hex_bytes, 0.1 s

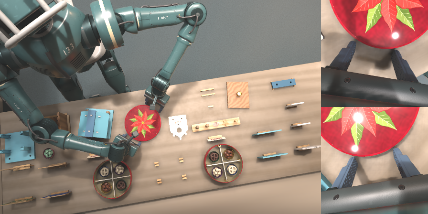R -142 1166 71, 18 94 30, 86 0 -51, 70. L -38 1167 242, -18 94 -29, -85 0 53, 70. Base. Camera 1182, 0 98 20, 100 0 0

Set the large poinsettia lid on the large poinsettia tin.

82680480E8008008005DC8297FF80D8008008005DB800800800
